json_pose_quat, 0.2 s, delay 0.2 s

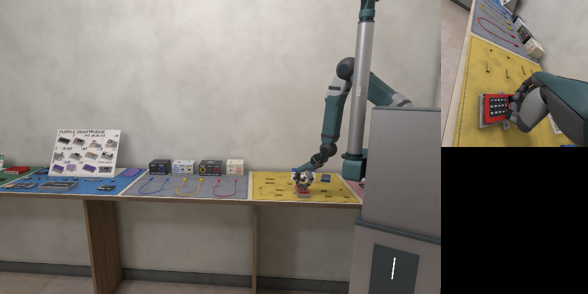R 140 429 890, 0 0 -100, 22 98 0, 0, tips 18 36 106, 19 58 108, 6 43 74. Base. Camera -1216 -21 1405, 80 56 -22, 57 -82 -1
{"arm": {"position": [0.140, 0.429, 0.890], "rotation": [0.000, -0.110, -0.994, 0.002], "gripper": 0.000, "thumb": [0.018, 0.036, 0.106], "index": [0.019, 0.058, 0.108], "middle": [0.006, 0.043, 0.074]}, "base": [0.000, 0.000, 0.000]}

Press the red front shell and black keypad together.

{"arm": {"position": [0.140, 0.429, 0.884], "rotation": [-0.001, -0.111, -0.994, 0.002], "thumb": [0.018, 0.041, 0.106], "index": [0.019, 0.053, 0.108], "middle": [0.006, 0.043, 0.075]}}
